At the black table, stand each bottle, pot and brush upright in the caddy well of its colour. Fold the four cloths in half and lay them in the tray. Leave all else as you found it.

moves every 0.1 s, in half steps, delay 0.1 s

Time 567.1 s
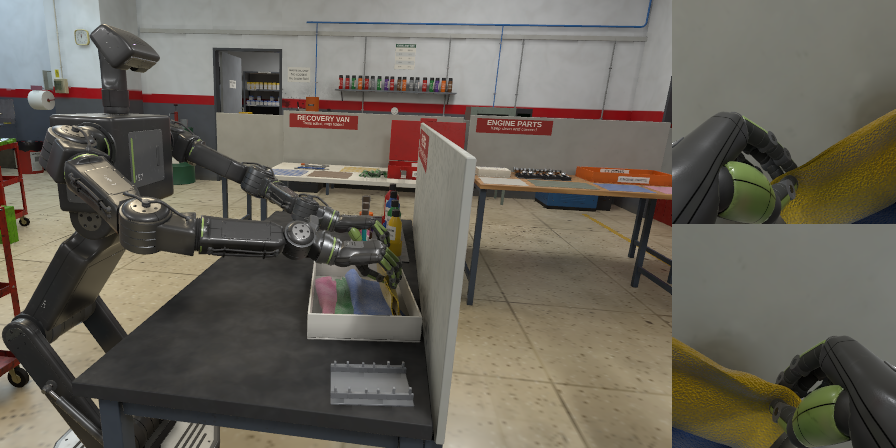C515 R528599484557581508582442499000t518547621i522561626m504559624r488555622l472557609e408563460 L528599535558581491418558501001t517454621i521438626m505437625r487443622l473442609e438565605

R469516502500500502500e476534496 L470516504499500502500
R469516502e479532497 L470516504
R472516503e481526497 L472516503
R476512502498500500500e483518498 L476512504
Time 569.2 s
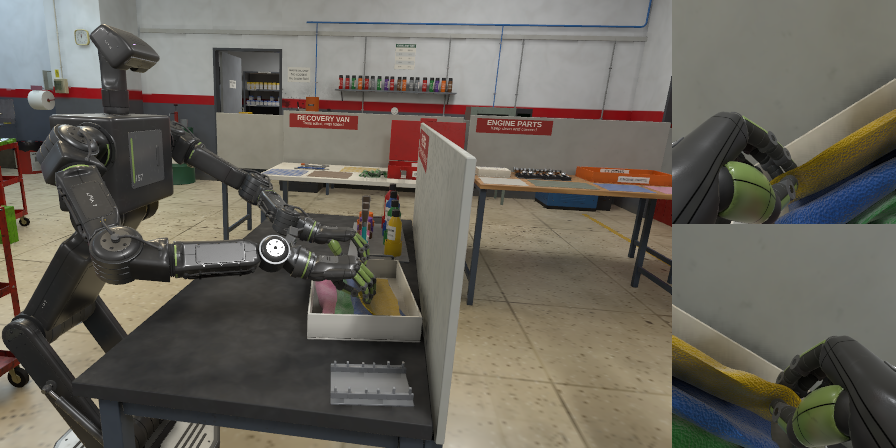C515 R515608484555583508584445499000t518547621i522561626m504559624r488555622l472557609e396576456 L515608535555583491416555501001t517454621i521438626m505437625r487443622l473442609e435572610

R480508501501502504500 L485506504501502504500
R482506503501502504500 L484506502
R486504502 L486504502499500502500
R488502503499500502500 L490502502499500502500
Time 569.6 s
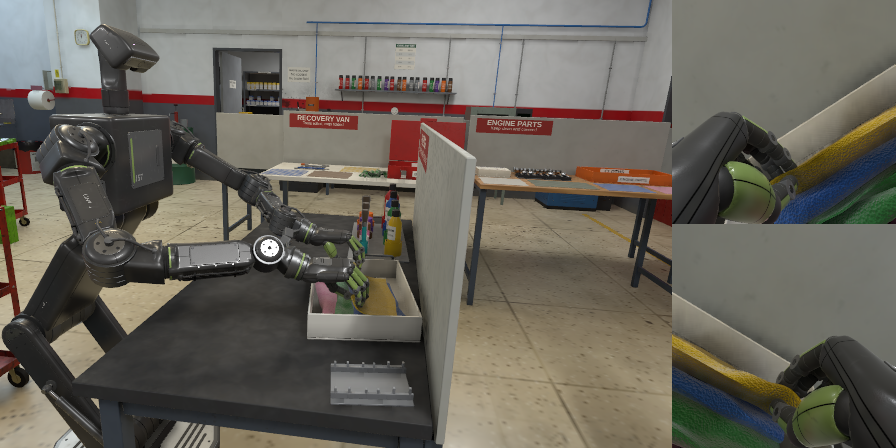C515 R511609484552585508585448498000t518547621i522561626m504559624r488555622l472557609e393577455 L512610536552585490415553502001t517454621i521438626m505437625r487443622l473442609e435573612

R492500502 L495500503
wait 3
Rt501516492i498484494m500494498r500501500l500501500 Lt501484492i499516494m500507497l500499500
Rt499502498i499492497m500500499r499506500l500506501 Lt500498499i499508497m500502499r500496500l500495500
Rt498486503i499502500m500506501r500508500l500509500 Lt498514503i500498499m500497500r500491500l500493500
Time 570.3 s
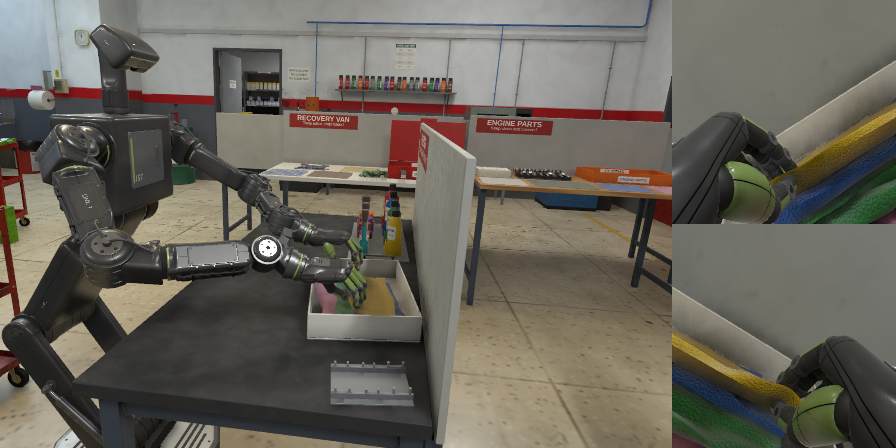C515 R510610484552585507586448498000t518547621i522562626m504559624r488555622l472557609e393577455 L512610536551585490415552502001t517454621i521438626m504437625r487443622l473441609e434573612

Rt498480504i500506500m500508501r500508500l500508500 Lt498519504i500495500m500495500l501493500
Rt498479503i499508500m500508501r500508500l501507500 Lt498521503i500494500r500493500l500493500
Rt499488501i500505500m500504500l500505500 Lt499512501
Rt499496500 Lt500504500
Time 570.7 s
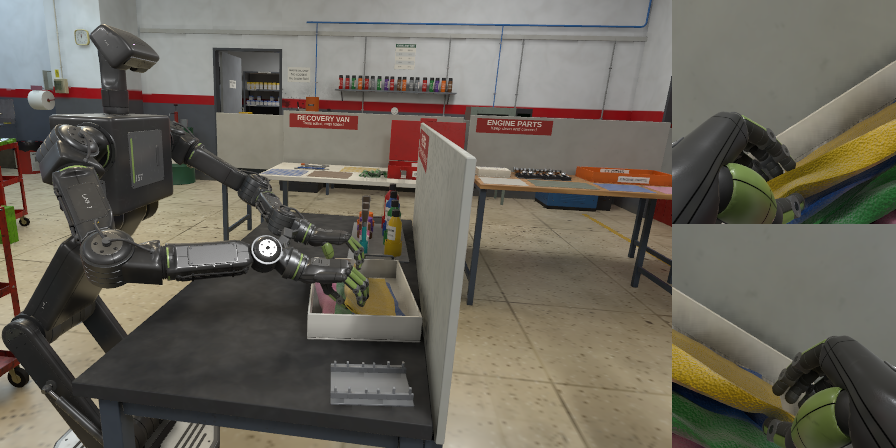C515 R510610484552585507586448498027t515525624i521568625m504568625r487567622l473568609e393577455 L512610536552585490415552502027t515475624i521433625m504432625r487433622l473432609e434573612

Rt500501500 Lt500499500
hold
Li500501500
R495496503500500502500 L494496501500500502500
R488494503501500504500 L488494501501500504500
R482490503500500506500 L482490503500500506500
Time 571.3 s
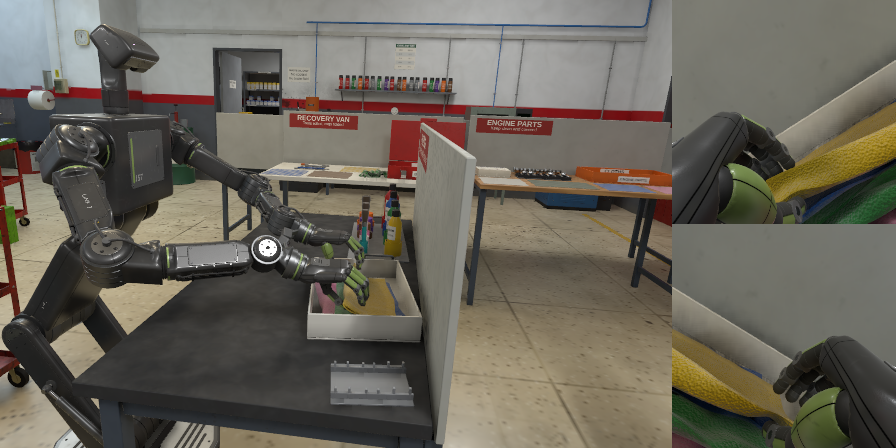C515 R510610484551586507586449498027t515526624i521568625m504568625r487568622l472570609e393577454 L511610536551585490414551502026t515474624i521433625m504432625r487432622l472431609e434573612

R478490502500500508500 L476488504500502508500
R476486504501500510500 L476486504501502510500
R474482503501500510500 L476482502501500510500e507486504
R476478504500500508500 L476478502500500508500
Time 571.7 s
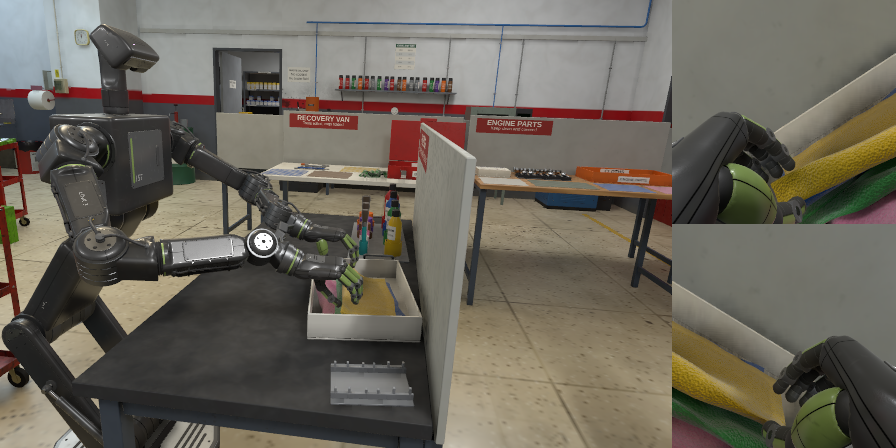C515 R506608484546588508589454497026t515526624i521568625m504568625r487568622l472570609e391575451 L507608536546588490411546503026t515474624i521433625m504432625r487432622l472431609e435573614

R476476502500500508500 L478476502500500508500
R478474504500498508500 L478476504500500508500
R478472504500498508500 L478474504500500508500
R480472503500500508500t500491500i500509500m500509500r500509500l500509500 L480472503500500508500t500509500i500491500m500491500r500491500l500490500
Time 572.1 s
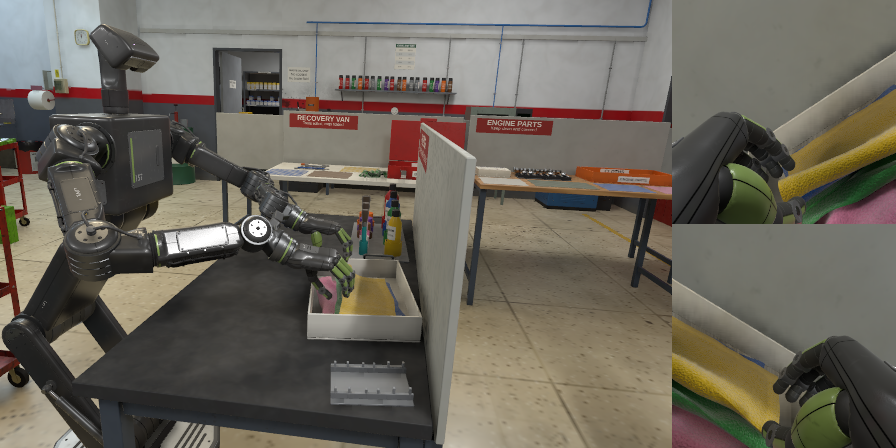C515 R501604484540591508591460498026t515526624i521568625m504568625r487568622l472570609e390571447 L502604536540591490409540503026t515474624i521433625m504432625r487432622l472431609e436570615

R480472503500500508500 L482472503500500506500
R482470503500500506500 L482472503501500506500i500492500
R482472503500500506500 L482472503501500506500
R484470502500500506500 L484470502500500506500
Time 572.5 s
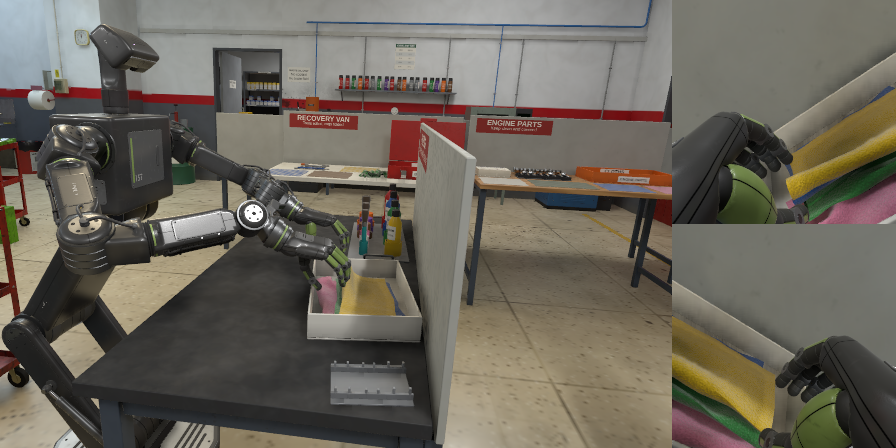C515 R497599484535593508594465498043t515518624i521576625m504576625r487576622l472578609e389567445 L498599536535593491407536503043t515482624i521425625m504424625r487424622l472421609e437568616

R483470504501500506500 L484470502500500506500
R483470504501500504500 L484470502
R484470502499500504500 L484472502501500504500
R486474502499500504500 L486474502501500506500e508482498
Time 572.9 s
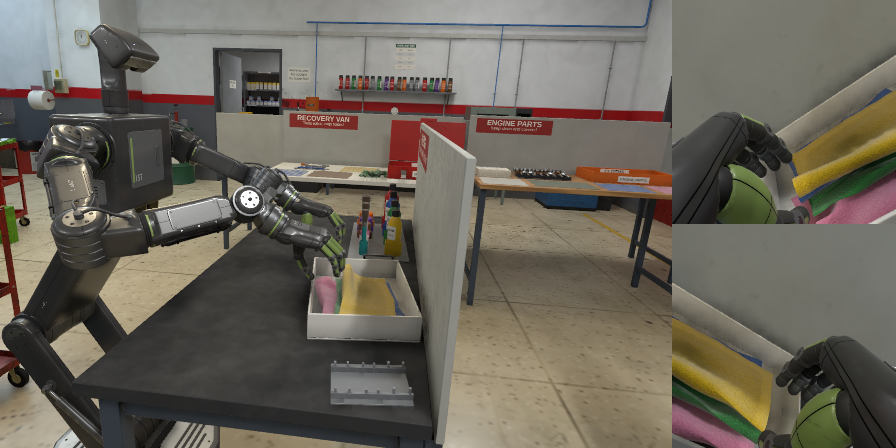C515 R493593484532594508595468497044t515517624i521576625m504576625r487577622l472578609e389563443 L495593536531594490405532502044t515483624i521424625m504423625r487423622l472421609e438566616

R488478503499500504500 L486478502
R490482502501500504500 L488480503499500502500
R490484502 L493484504499500502500
R493488504500500502500 L495488503500500502500
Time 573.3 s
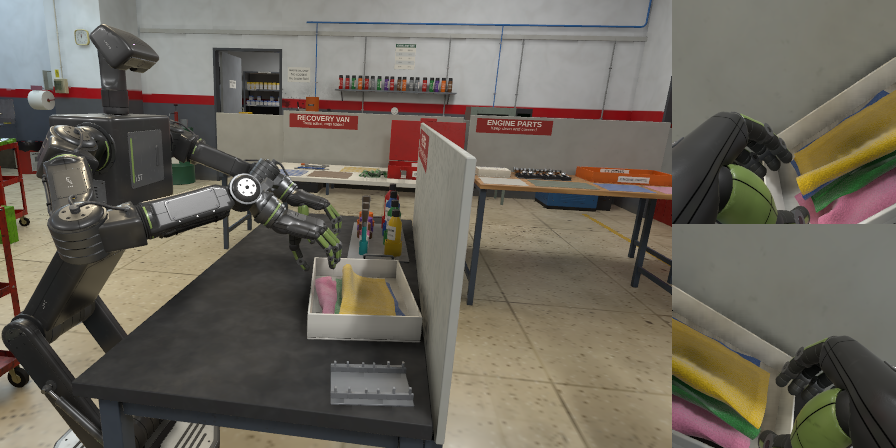C515 R491588484529595508596471497044t515517624i521577625m504576625r487577622l472578609e389561442 L492588536529595491404529503044t515483624i521424625m504423625r487423622l472421609e439563616

R497492503
hold
hold
R489496505t500494500i500506500m500506500r500506500l500506500 L490496509t500506500i500494500m500495500r500494500l500495500
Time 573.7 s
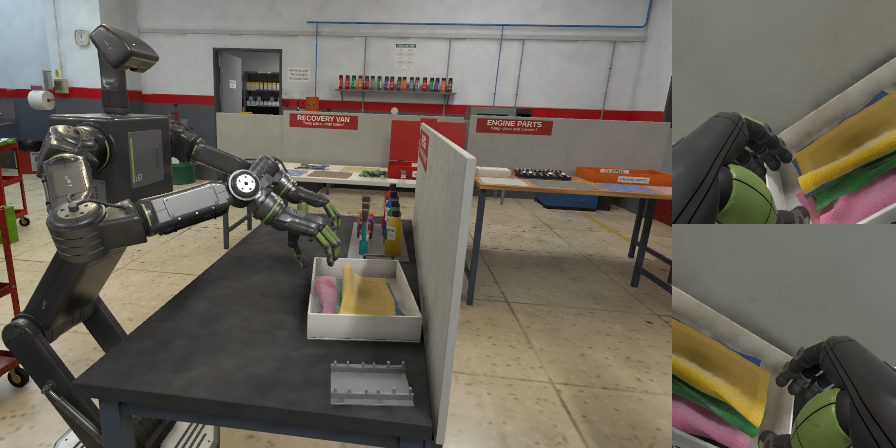C515 R490587484528596508596472497044t515517624i521577625m504576625r487577622l472578609e389560441 L492587536528596491404528503044t515483624i521424625m504423625r487423622l472421609e439563616

R478492510499500502500t500482500i500517500m500518500r500516500l500517498 L480494518499500502500t500518500i500482500m500483500r501485500l500485498
R466490513t501476500i500525500m500526501r500525501l500524493 L471492524499502504500t501523500i500475500m500475500r501475501l500477494
R459490517501502504500t501480499i500520499m500523500r500524500 L462490530501502504500t501520500i500479499m500478500r500478500
R447490520501502506500t500485498 L454490537501502504500t500515498m500485499r500487499l500490495
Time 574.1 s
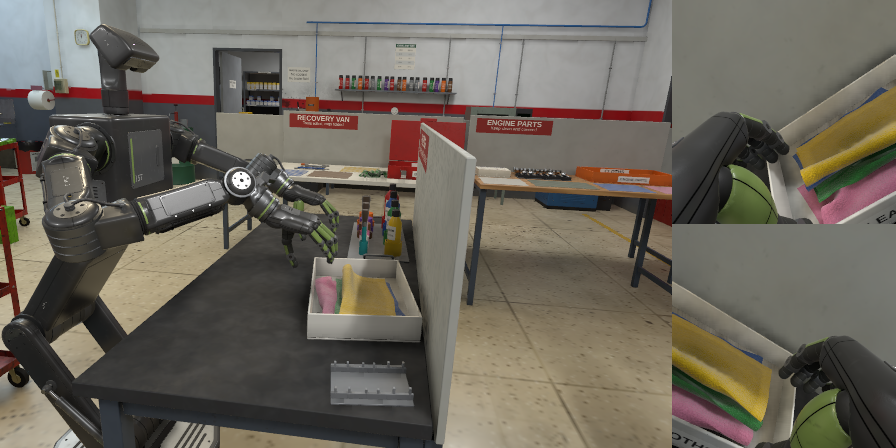C515 R486586486527596508596473497075t515502625i521593626m504593626r487592622l472595607e387560440 L488586538526596490404526503075t515497625i521407626m504408626r488409623l472406607e439563619

R440486522500502506500i500505498l500506497 L447488544501502506500i500495498r500493499l499495497
R430486524500502506500i500505498 L439486551500504506500i500496499e494498547
R425484528500502506500t500499500m500501500l499504498 L433484554500504506500m500499500e492496550
R425484528500504508500 L431484555502504508500e491498544
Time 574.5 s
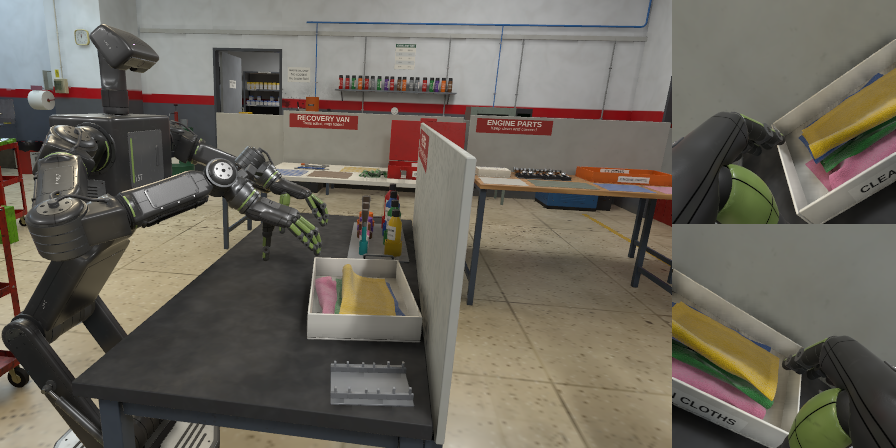C515 R474584489523597508597477495096t515488623i521601626m504606625r487606622l473603603e382558437 L477584547523597490403523505096t515512623i521398625m504394625r488394622l472398604e437564628

R428484527500504508500 L435486552502502508500e490502540
R436488525500502506500 L442488546501502506500e490500534
R443488521500502506500 L448488540501502506500
R449488517 L456488536501502506500
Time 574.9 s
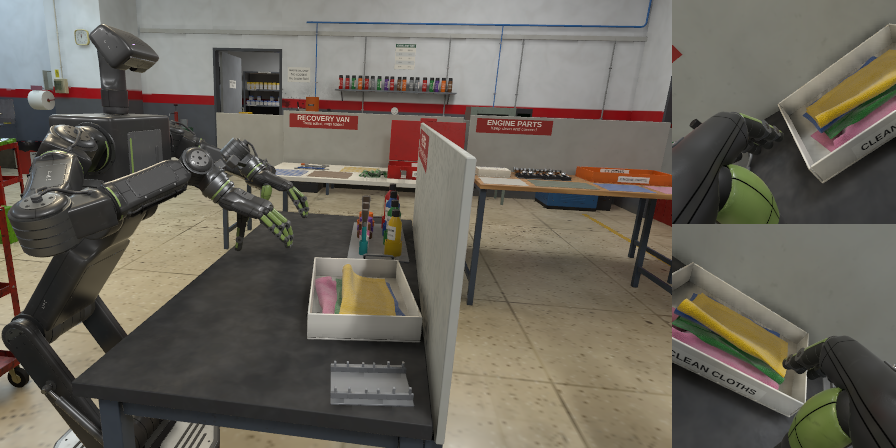C515 R458581495519598507598481492096t515488623i521601626m504606625r487606622l472605602e378556434 L463581557518598490402519507096t515512623i521394624m504393625r488393622l472399604e435564637

R455490516501500504500 L461490533501502506500
R462492514501502504500 L466492527501502504500
R470492512499502504500 L472494522e499484521
R478494510 L479496516500502502500e503474518
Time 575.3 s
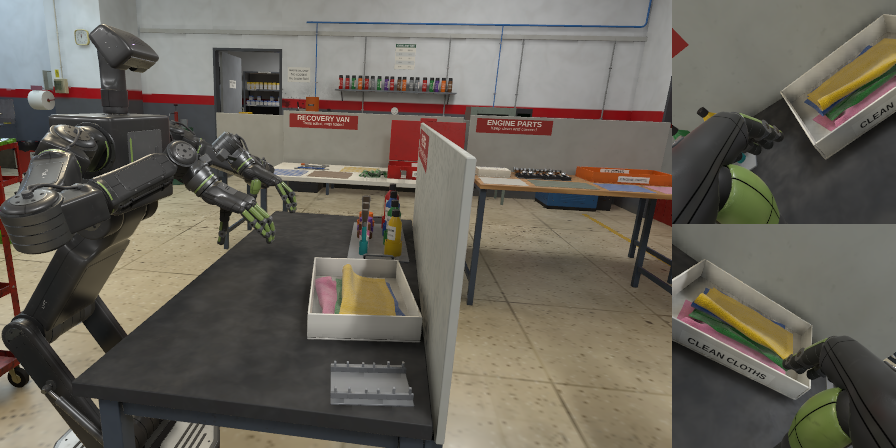C515 R449579498517598508598484491096t515488623i521601626m504606625r487606622l472605602e376554433 L454579564515598490402516509096t515512623i521394624m504393625r488393622l472399604e433564641

R484496508500500502500 L486494512e502480514
R491496504500500502500 L492496508500500502500e500490506
Ll500497498
hold
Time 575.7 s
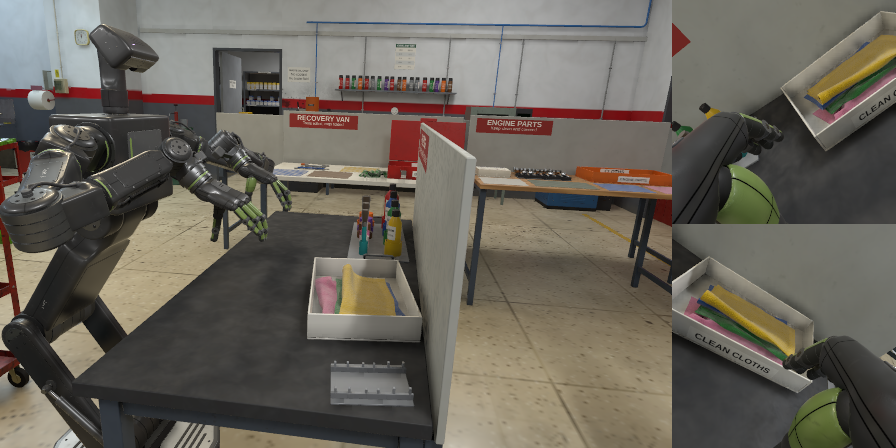C515 R445578499515599507599486491096t515488623i521601626m504606625r487606622l472605602e376554433 L451578566514599490401514509096t515512623i521394624m504393625r488393622l472399604e433560645

L498498500
hold
hold
hold
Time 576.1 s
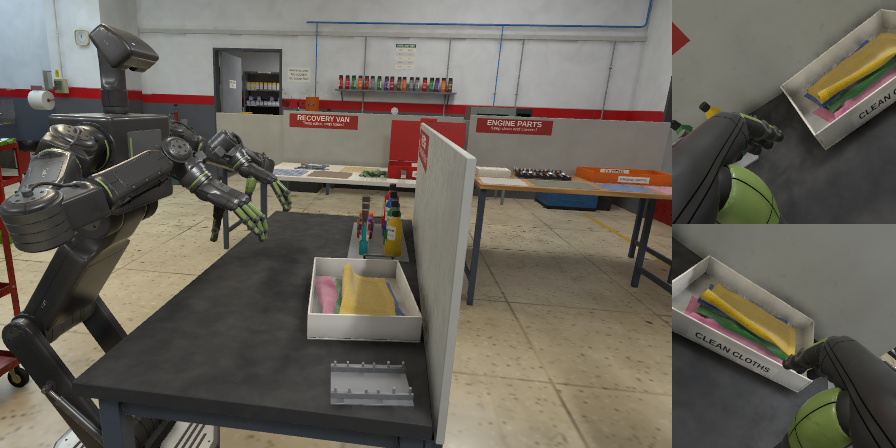C515 R445578499515599507599486491096t515488623i521601626m504606625r487606622l472605602e376554433 L451578566513599490401514509096t515512623i521394624m504393625r488393622l473399604e434560644

hold
hold
hold
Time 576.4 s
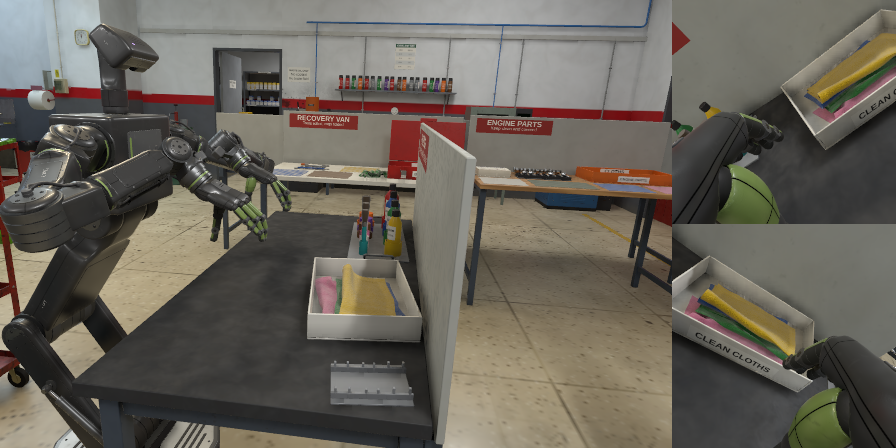C515 R445578499515599507599486491096t515488623i521601626m504606625r487606622l472605602e376554433 L451578566513599490401514509096t515512623i521394624m504393625r488393622l473399604e434560644

hold
hold
hold
hold
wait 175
done
